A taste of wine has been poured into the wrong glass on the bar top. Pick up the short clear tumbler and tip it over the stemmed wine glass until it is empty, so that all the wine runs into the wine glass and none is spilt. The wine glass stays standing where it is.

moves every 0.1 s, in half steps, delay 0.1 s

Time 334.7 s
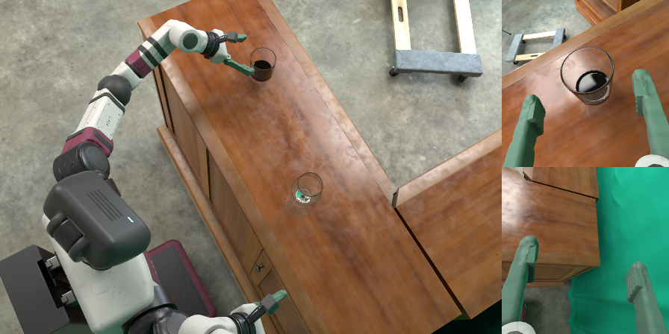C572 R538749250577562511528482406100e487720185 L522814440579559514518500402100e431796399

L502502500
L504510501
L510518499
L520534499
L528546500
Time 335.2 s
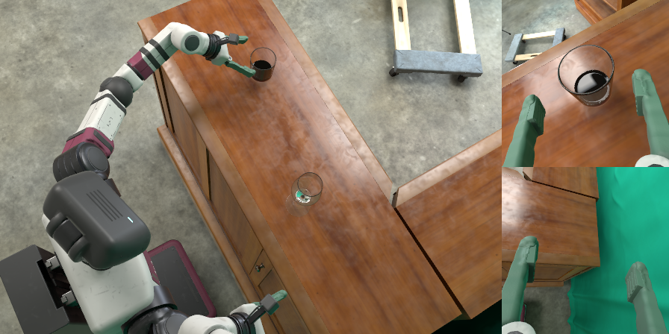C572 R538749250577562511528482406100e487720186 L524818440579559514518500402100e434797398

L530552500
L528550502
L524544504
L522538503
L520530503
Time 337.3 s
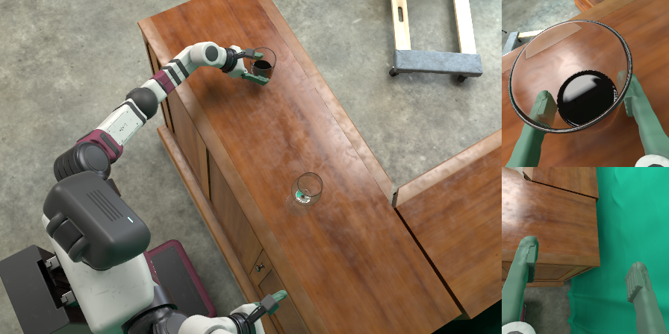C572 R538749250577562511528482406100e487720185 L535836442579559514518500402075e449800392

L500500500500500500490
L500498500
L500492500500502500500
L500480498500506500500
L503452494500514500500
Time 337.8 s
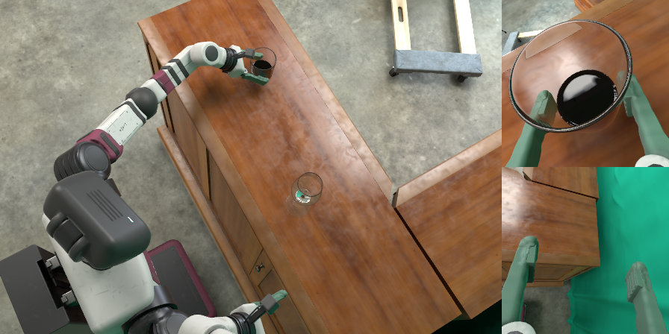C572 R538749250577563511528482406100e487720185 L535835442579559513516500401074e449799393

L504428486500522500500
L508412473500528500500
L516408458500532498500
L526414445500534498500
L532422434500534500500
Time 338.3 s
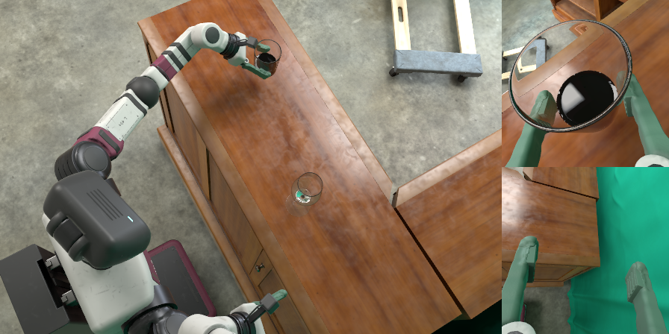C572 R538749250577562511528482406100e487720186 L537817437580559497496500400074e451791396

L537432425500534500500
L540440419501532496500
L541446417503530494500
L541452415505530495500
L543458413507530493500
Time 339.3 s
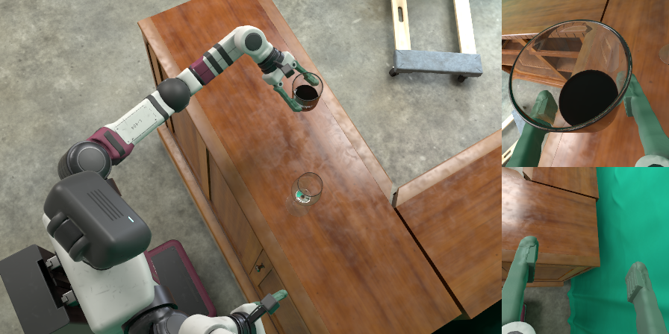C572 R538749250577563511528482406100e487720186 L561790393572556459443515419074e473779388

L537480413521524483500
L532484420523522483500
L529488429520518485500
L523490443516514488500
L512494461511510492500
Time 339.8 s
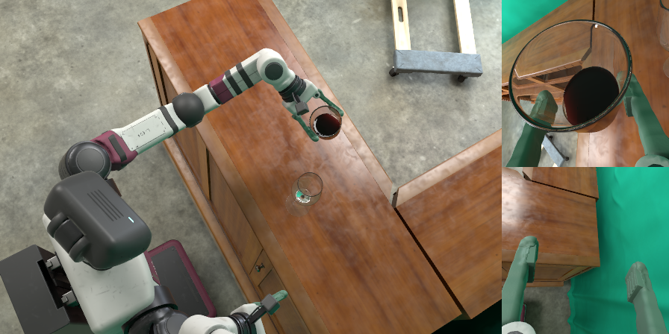C572 R538749250577563511528482406100e487720186 L572786370571555456431539439074e482780378

L505496479507506493500
L501498490
hold
L498498502500500500500
hold
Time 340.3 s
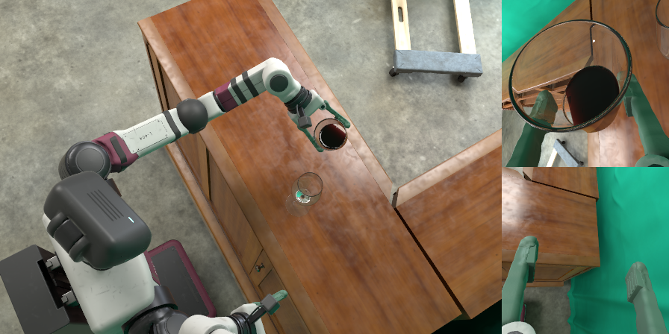C572 R538749250577563511528482406100e487720186 L575786364571555456430546445074e483781375

L498496500
hold
L496496497
hold
L498496500
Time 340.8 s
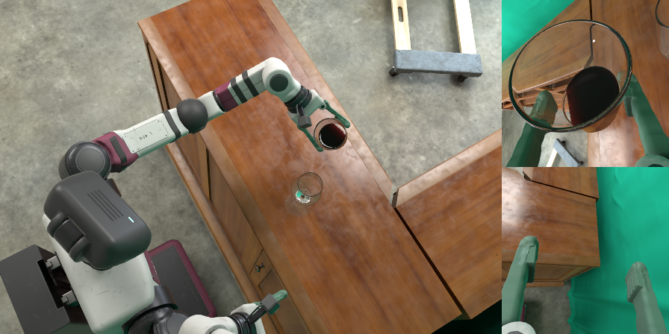C572 R538749250577563511528482406100e487720185 L574785364571555456430546445074e483781375

hold
hold
L498498500
L499496494502502498500
L500494486505504495500
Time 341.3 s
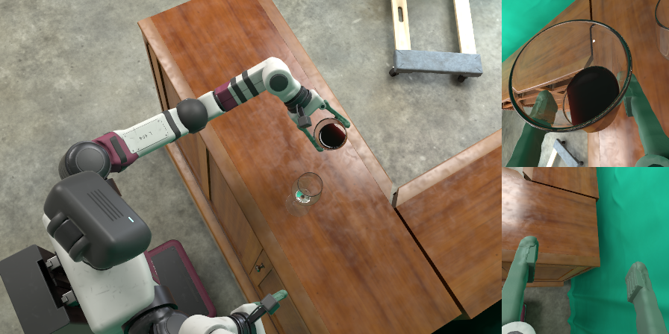C572 R538749250577563511528482406100e487720185 L575785364571555456430546445074e483781375

L502494472511506492500
L504494460518508487500
L507494455523510481500
L507498453523512479500
L503500456523510479500
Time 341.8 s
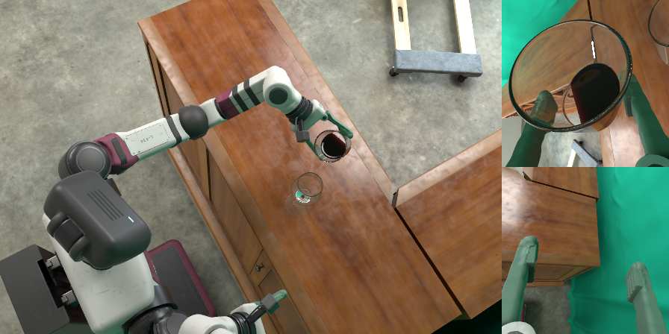C572 R538749250577563511528482406100e487720186 L576784356574553459432560457074e484785372

L499500464523508479500
L496496475521506479500
L494490489517502478500
L493486495515500480500
L492486497513500482500
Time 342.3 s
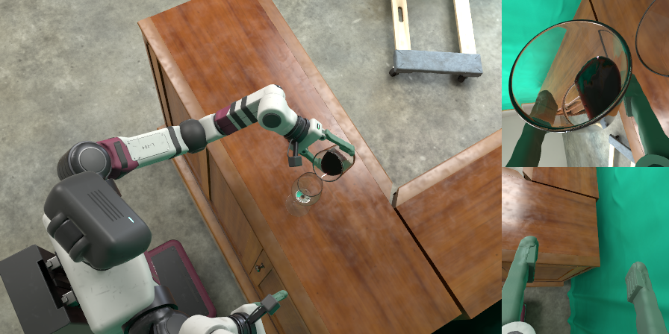C572 R538749250577563511528482406100e487720186 L577784348581546465444579476074e483794367

L495488495513500484500
L495492495513500484500
L495492495513500484500
L496492497512500486500
L496492499512500486500
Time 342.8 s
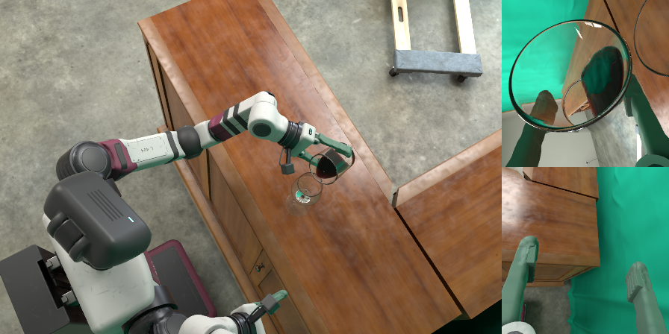C572 R538749250577563511528482406100e487720186 L575781347589536471459591488074e480800364

L496494499512500486500
L496496497512500486500
L496494497510500485500
L496492497510500485500
L498492498510500487500
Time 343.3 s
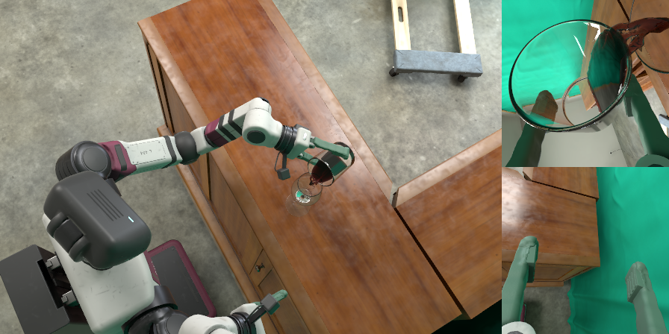C572 R538749250577563511528482406100e487720185 L575780346593527475472596499074e478805362

L498492500510500487500
L496490499510500487500
L496492497510500487500
L496492497510500489500
L496490497508500489500
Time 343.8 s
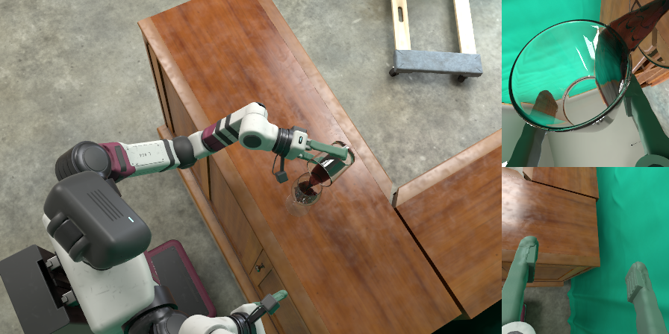C572 R538749250577563511528482406100e487720185 L574778346595519477482598508074e477807360

L496490497508500489500
L496490497508500489500
L496492497508500489500
L496490497510500489500
L496490497510500489500
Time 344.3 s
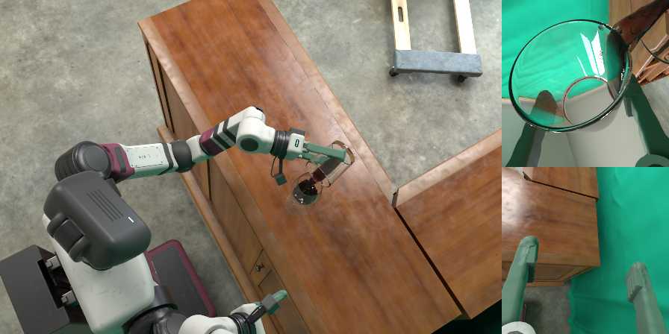C572 R538749250577563511528482406100e487720185 L574776345597511478492598516074e475810359

L494492497508500489500
L493492495510500487500
L493488495513500484500
L491486493515500482500
L489488492515500482500
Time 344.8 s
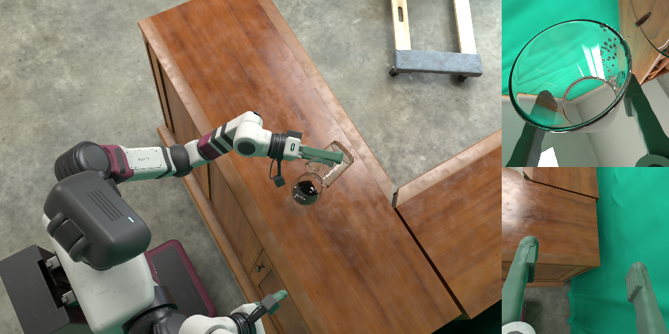C572 R538749250577563511528482406100e487720185 L573774345598502479504596526074e474813356

L489488490515500480500
L489490492513500484500
L491492493510500489500
L495494495505500493500
hold
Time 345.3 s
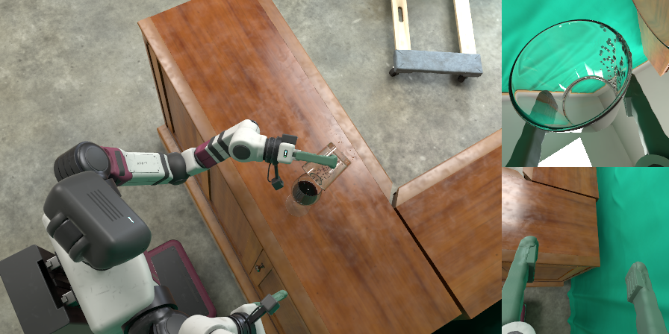C572 R538749250577563511528482406100e487720186 L570771342597490479518591538074e471816352

hold
hold
hold
L498500500
hold
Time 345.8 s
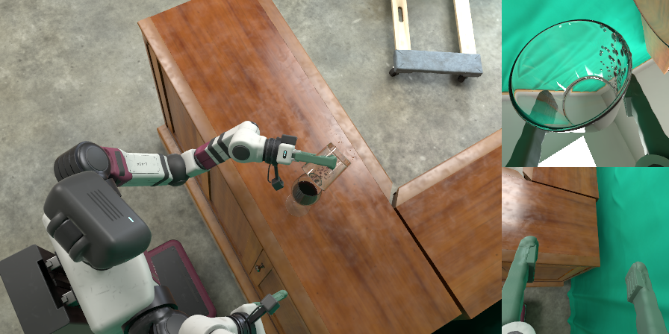C572 R538749250577563511528482406100e487720185 L570771342597489479519590539074e471817352

hold
L500498500
hold
hold
L502500502497500504500
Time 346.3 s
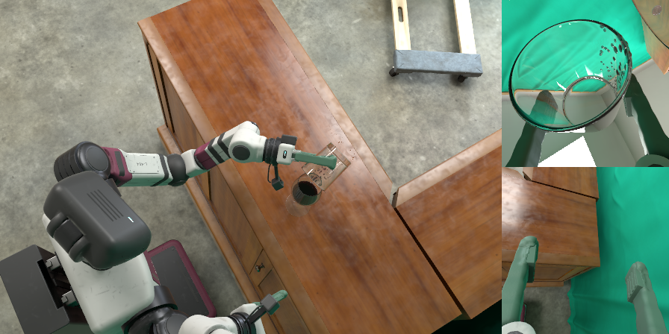C572 R538749250577563511528482406100e487720185 L570771342597489479519590539074e471817352

L503504505493500509500
L509508507487502516500
L512512512483500522500
L512514512478500527500
L511516510476500529500
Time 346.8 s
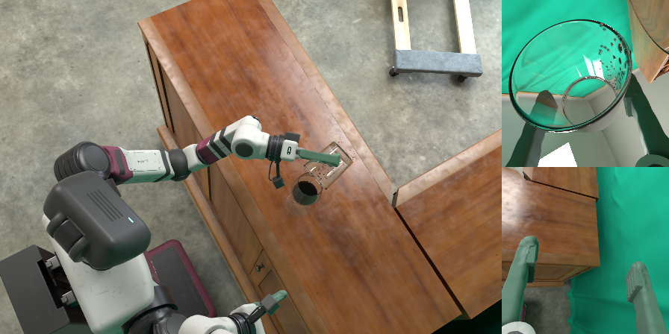C572 R538749250577562511528482406100e487720185 L572773344598498479509595530074e473814355

L507516507478500527500
L505518507478500527500
L503516505477500529500
L502514502478500527500
L502512502478500527500
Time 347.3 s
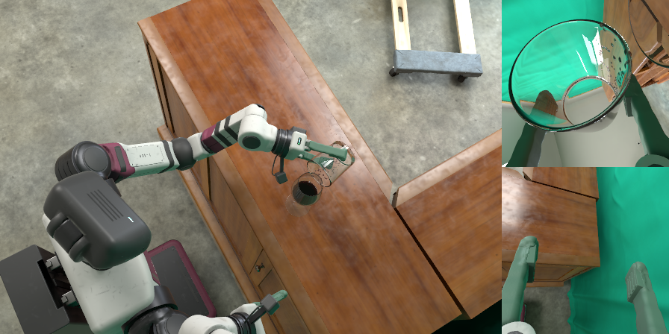C572 R538749250577562511528482406100e487720185 L574778346595519477482598507074e477807361

L502510502477500529500
L502508502478500527500
L504506503478500527500
L505508505478500527500
L505512507478500527500
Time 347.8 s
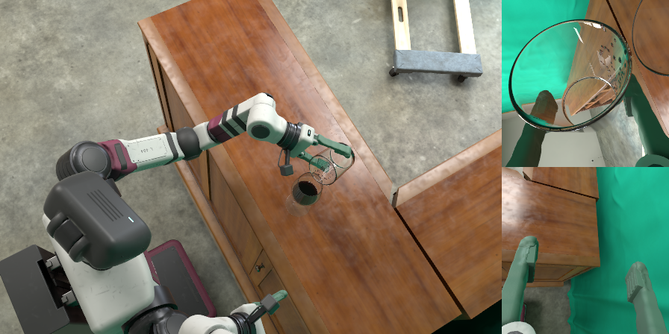C572 R538749250577562511528482406100e487720185 L576782347587539469455588484074e482797365

L505514507478500527500
L505512509478498527500
L503508519476496527500
L499502532476494525500
L494498544475490520500
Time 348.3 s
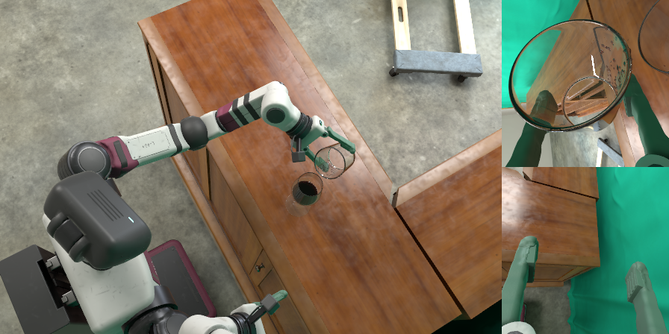C572 R538749250577562511528482406100e487720185 L577785350576551461436569467074e485789368

L488496553473486518500
L481498560475486519500
L476500565475484519500
L473502573475482519500
L468506576475482517500
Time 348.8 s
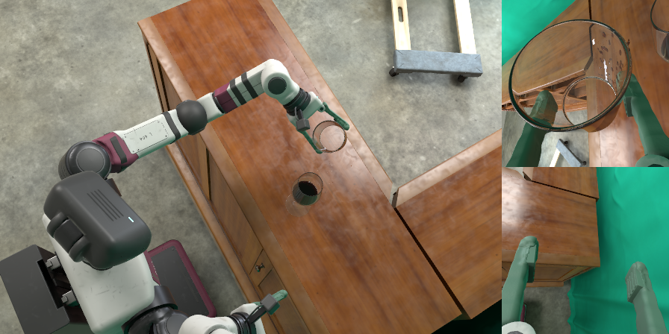C572 R538749250577563511528482406100e487720185 L573786367571555456431542441074e481781378

L464508582475480517500
L461512587477476517500
L458516591480476515500
L454520590482474513500
L454524590484474512500
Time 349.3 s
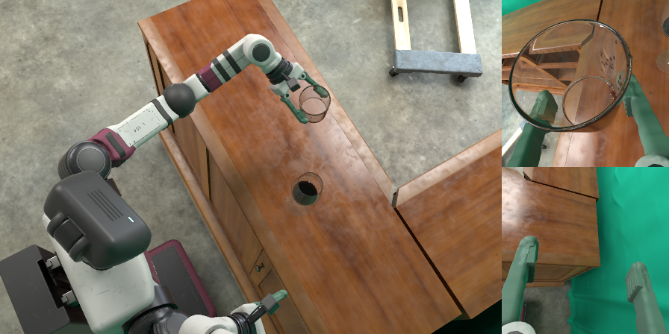C572 R538749250577563511528482406100e487720185 L562789391572556458441516421074e472780388

L455526588486474510500
L455532588491472509500
L455536586493470507500
L455540584493470505500
L455546584495468503500
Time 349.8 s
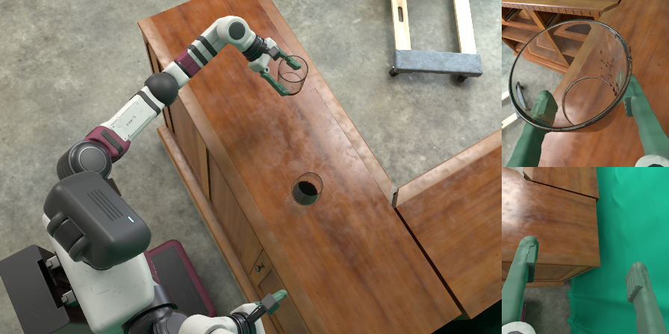C572 R538749250577563511528482406100e487720185 L550797413576558470461503408074e463782394

L458554581497468504500
L463560575500468502500
L468568568502466500500
L471576556502466500500
L480576541500470500500
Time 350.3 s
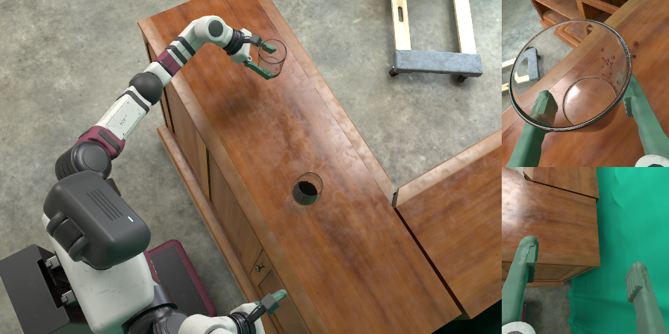C572 R538749250577563511528482406100e487720185 L538816436581559495494500400074e451791396

L488570527500474500500
L494558513502480500500
L497544506502484500500
L500532502500488500500
L500522500500494500500
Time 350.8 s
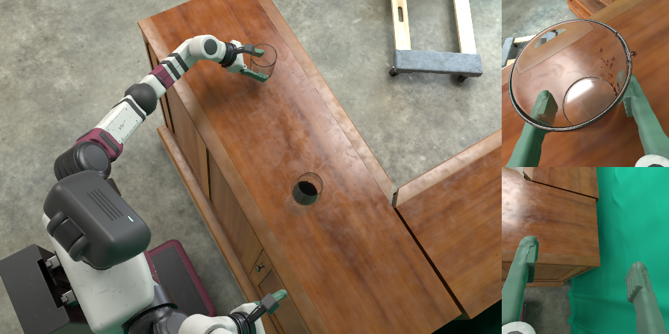C572 R538749250577563511528482406100e487720185 L535833442580559512515500401074e448799393

L500514498500496500500
L498508498
hold
hold
L500500500500500500526
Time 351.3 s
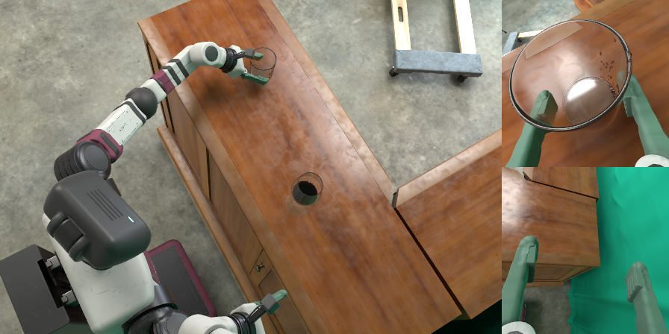C572 R538749250577563511528482406100e487720185 L535836442579559514518500402074e449800392

hold
hold
hold
hold
hold
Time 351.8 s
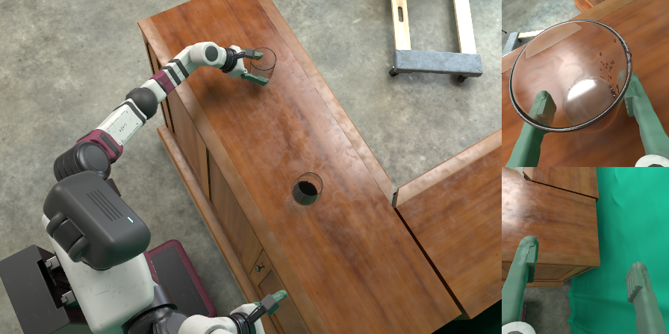C572 R538749250577562511528482406100e487720186 L535836442579559514518500402085e449800392

hold
hold
L498498500
L494492499
L490486499
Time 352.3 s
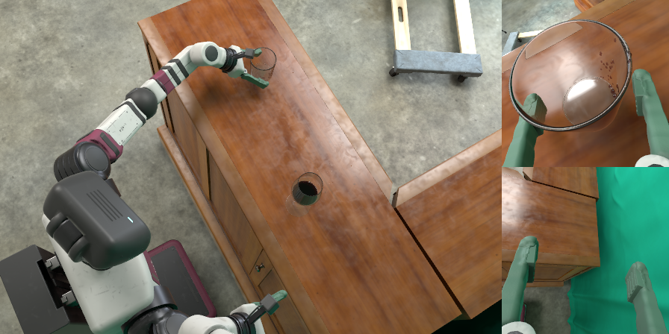C572 R538749250577563511528482406100e487720185 L535835442579559514518500402100e448800393

L480472497
L472458496
L467446493
L467438493
L467430493
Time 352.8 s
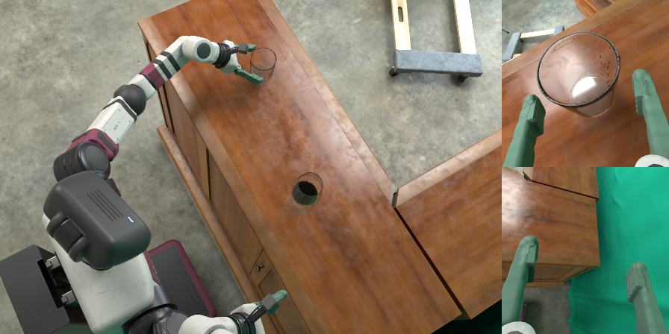C572 R538749250577563511528482406100e487720186 L529827441579559515518500402100e439800395

L468424495
L464424495
L459428492
L453442491
L451456491
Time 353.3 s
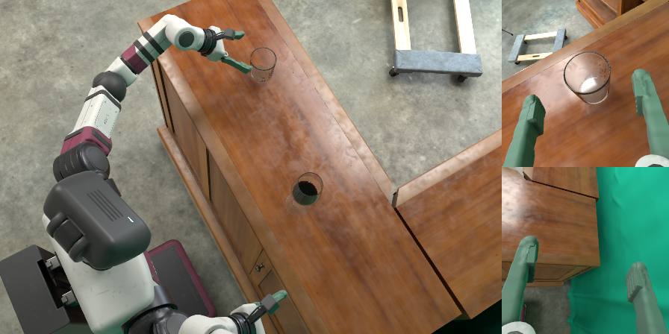C572 R538749250577563511528482406100e487720185 L519807439579559515518500402100e427792401

L462472494
L478484497
L492494499
hold
hold
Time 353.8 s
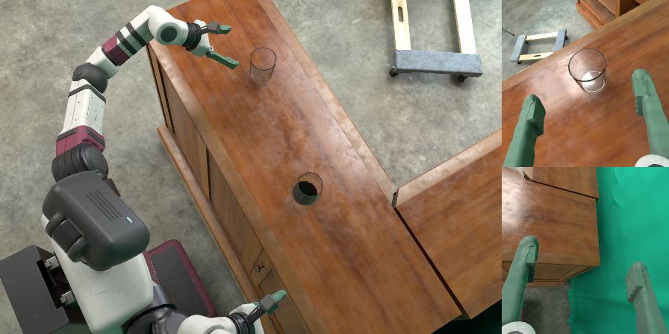C572 R538749250577562511528482406100e487720185 L510799437579559514518500402100e418787402

hold
hold
hold
hold
hold
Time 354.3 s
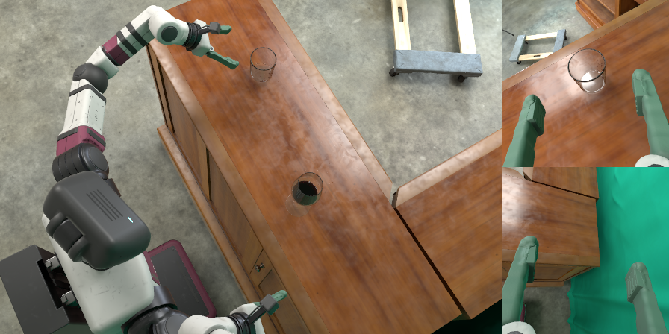C572 R538749250577562511528482406100e487720185 L510800437579559514518500402100e418787402

hold
hold
hold
hold
hold
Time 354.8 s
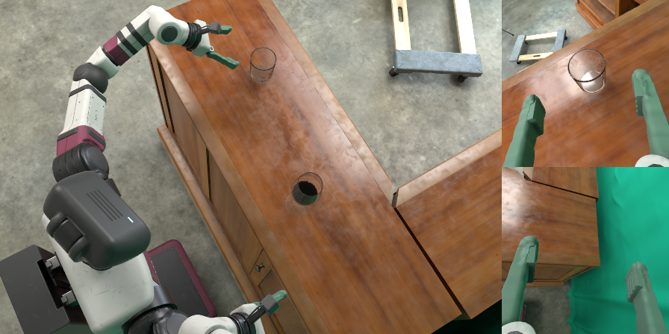C572 R538749250577562511528482406100e487720185 L510800437579559514518500402100e418787402

hold
hold
hold
hold
hold
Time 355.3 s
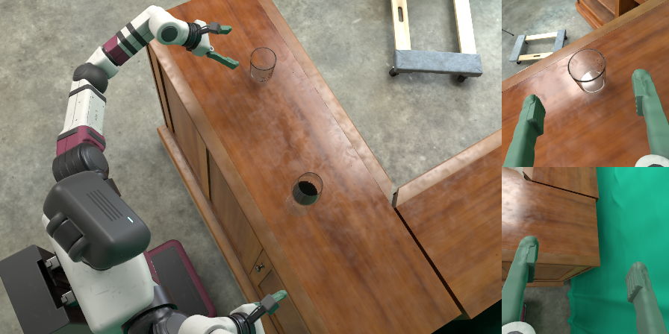C572 R538749250577562511528482406100e487720185 L510800437579559514518500402100e418787402

done
